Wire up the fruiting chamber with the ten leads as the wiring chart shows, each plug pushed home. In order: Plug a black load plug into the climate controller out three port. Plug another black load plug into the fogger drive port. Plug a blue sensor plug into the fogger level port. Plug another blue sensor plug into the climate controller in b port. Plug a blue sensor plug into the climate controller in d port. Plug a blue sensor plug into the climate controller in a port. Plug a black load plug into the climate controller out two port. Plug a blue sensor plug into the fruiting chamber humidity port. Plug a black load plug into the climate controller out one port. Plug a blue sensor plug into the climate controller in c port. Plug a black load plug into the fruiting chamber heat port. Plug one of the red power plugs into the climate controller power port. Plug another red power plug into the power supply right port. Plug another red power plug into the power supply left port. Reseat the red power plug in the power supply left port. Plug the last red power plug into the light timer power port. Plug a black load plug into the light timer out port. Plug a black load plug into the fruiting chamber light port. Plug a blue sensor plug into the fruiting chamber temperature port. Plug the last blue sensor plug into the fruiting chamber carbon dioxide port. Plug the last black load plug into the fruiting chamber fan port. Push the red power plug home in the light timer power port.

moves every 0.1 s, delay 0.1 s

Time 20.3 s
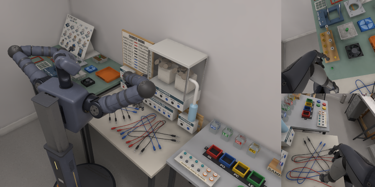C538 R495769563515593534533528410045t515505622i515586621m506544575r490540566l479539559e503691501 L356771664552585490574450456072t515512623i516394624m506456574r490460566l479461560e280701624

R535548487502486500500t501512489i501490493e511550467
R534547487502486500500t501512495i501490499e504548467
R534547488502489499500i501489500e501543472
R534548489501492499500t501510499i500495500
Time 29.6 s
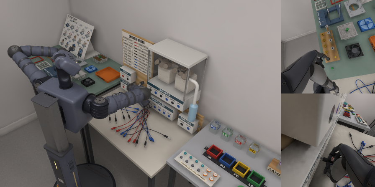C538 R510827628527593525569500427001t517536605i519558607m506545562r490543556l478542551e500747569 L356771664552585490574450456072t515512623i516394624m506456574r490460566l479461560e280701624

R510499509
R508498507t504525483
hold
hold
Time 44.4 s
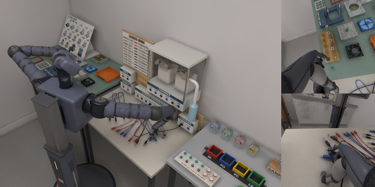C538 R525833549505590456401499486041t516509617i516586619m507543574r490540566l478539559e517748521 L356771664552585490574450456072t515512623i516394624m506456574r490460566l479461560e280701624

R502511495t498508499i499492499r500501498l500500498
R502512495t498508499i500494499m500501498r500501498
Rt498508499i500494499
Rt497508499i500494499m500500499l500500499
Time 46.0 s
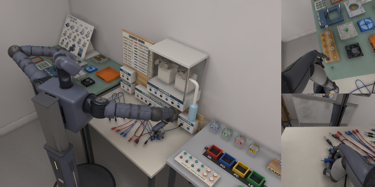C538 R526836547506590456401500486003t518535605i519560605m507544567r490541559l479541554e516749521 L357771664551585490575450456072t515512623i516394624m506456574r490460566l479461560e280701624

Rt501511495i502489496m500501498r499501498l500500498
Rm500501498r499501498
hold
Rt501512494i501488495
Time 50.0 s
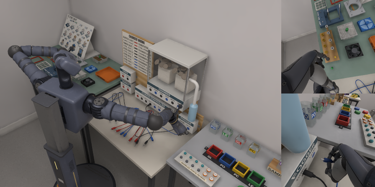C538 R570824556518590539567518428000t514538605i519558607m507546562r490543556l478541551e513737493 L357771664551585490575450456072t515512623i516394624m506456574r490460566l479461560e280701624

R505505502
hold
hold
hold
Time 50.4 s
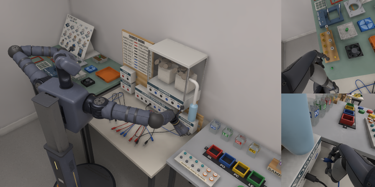C538 R573827557518590540568518429000t514538605i519558607m507546562r490543556l478541551e514738496 L357771664551585490575450456072t515512623i516394624m506456574r490460566l479461560e280701624

hold
hold
hold
hold
hold
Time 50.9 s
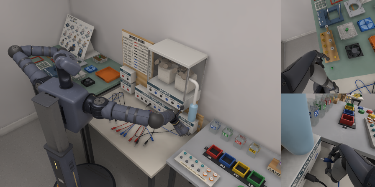C538 R573827557518590540568518429000t515538605i519558607m507546562r490543556l478541551e514738496 L357771664551585490575450456072t515512623i516394624m506456574r490460566l479461560e280701624

hold
hold
hold
hold
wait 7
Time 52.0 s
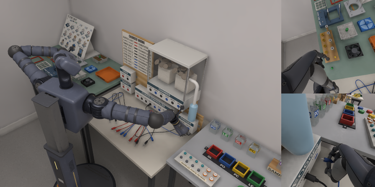C538 R573827557518590540568518429000t515538605i519558607m507546562r490543556l478541551e514738496 L357771664551585490575450456072t515512623i516394624m506456574r490460566l479461560e280701624

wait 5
Rt506524484
hold
hold
hold
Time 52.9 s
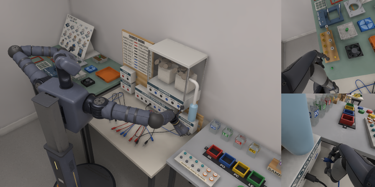C538 R573827557518590540568518429000t516537605i519559607m507546562r490543556l478541551e514738496 L357771664551585490575450456072t515512623i516394624m506456574r490460566l479461560e280701624

hold
hold
hold
hold
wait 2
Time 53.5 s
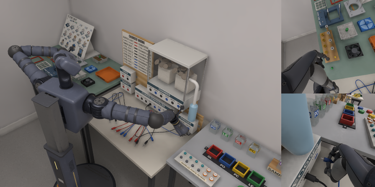C538 R573827557518590540568518429000t516537605i519558607m507546562r490543556l478541551e514738496 L357771664551585490575450456072t515512623i516394624m506456574r490460566l479461560e280701624

hold
hold
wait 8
Ri505476480
hold
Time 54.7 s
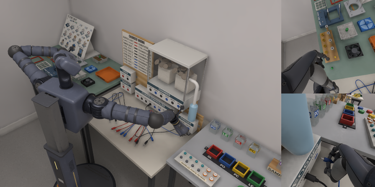C538 R573827557518590540568518429000t517537605i519558607m507546562r490543556l478541551e514738496 L357771664551585490575450456072t515512623i516394624m506456574r490460566l479461560e280701624

hold
hold
hold
hold
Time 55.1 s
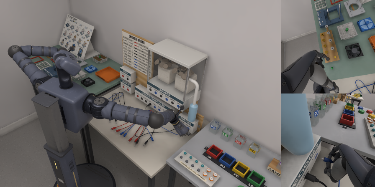C538 R573827557518590540568518429000t517537605i519558606m507546562r490543556l478541551e514738496 L357771664551585490575450456072t515512623i516394624m506456574r490460566l479461560e280701624

hold
hold
hold
hold
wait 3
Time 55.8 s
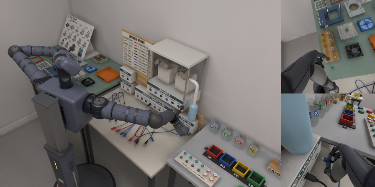C538 R573827557518590540568518429000t517537605i519558606m507546562r490543556l478541551e514738496 L357771664551585490575450456072t515512623i516394624m506456574r490460566l479461560e280701624

hold
hold
hold
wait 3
R500500500
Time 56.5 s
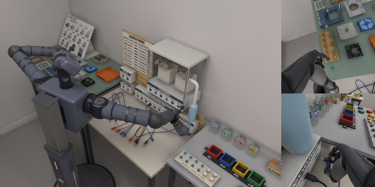C538 R573827557518590540568518429000t517537605i519558606m507546562r490543556l478541551e514738496 L357771664551585490575450456072t515512623i516394624m506456574r490460566l479461560e280701624

hold
Rt503524484
hold
hold
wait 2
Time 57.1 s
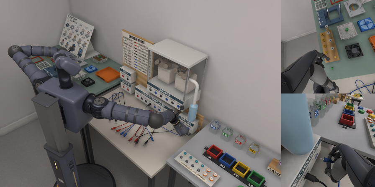C538 R573827557518590540568518429000t515537605i519558606m507546562r490543556l478541551e514738496 L357771664551585490575450456072t515512623i516394624m506456574r490460566l479461560e280701624

R502502502498503502500
R503503504496506504500
R504504506495508505500
R504504505495508505500
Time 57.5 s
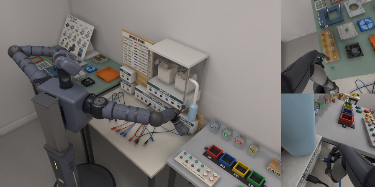C538 R574828558517592535563517424000t514537605i519558606m507546562r490543556l478541551e515738500 L357771664551585490575450456072t515512623i516394624m506456574r490460566l479461560e280701624

hold
R501500500499501501500
hold
R500500500
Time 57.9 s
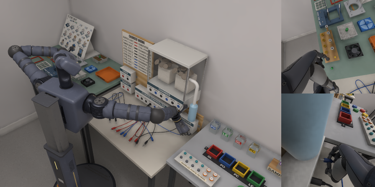C538 R575829558515594531558517420000t514537605i519558606m507546562r490543556l478541551e517738506 L357771664551585490575450456072t515512623i516394624m506456574r490460566l479461560e280701624

hold
hold
Rt507524485i505476481
hold
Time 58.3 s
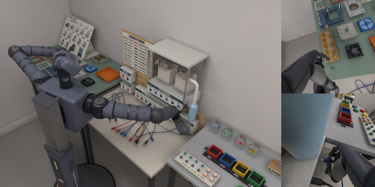C538 R575829559515594531558517420000t514537605i519558606m507546562r490543556l478541551e517738506 L357771664551585490575450456072t515512623i516394624m506456574r490460566l479461560e280701624

hold
hold
hold
hold
hold
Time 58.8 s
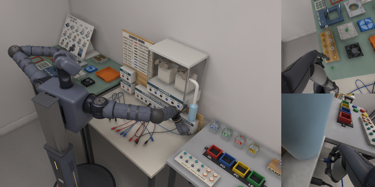C538 R575829559515594531558517420000t514537605i519558606m507546562r490543556l478541551e517738506 L357771664551585490575450456072t515512623i516394624m506456574r490460566l479461560e280701624

hold
R499499500501504500500
R499499500502508499500
R500499500502509498500
R500500500501508498500
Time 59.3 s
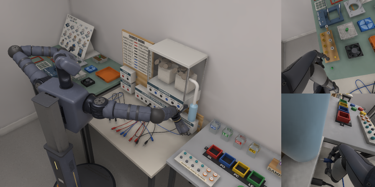C538 R574828559518593531553518417000t514537605i519558606m507546562r490543556l478541551e517738506 L357771664551585490575450456072t515512623i516394624m506456574r490460566l479461560e280701624

R501500501501505499500
R503499503
R503498503t507525483
R503497503500498499500
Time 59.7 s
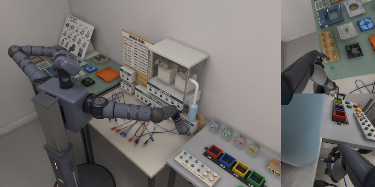C538 R575828559522593531547518413000t515537605i519558606m507546562r490543556l478541551e517739508 L357771664551585490575450456072t515512623i516394624m506456574r490460566l479461560e280701624

R503496503500496499500
R503495503500495499500
R503496504501496499500
hold
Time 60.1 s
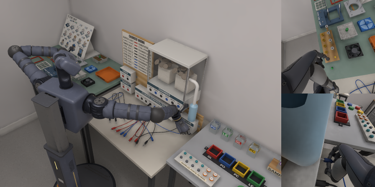C538 R576827560521592532551517416000t515537605i519558606m507546562r490543556l478541551e517738507 L357771664551585490574450456072t515512623i516394624m506456574r490460566l479461560e280701624

R502500503500499500500
hold
hold
hold
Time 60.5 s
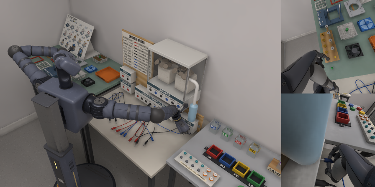C538 R576827560521592533552517417000t514537605i519558606m507546562r490543556l478541551e517738507 L357771664551585490574450456072t515512623i516394624m506456574r490460566l479461560e280701624

hold
hold
hold
hold
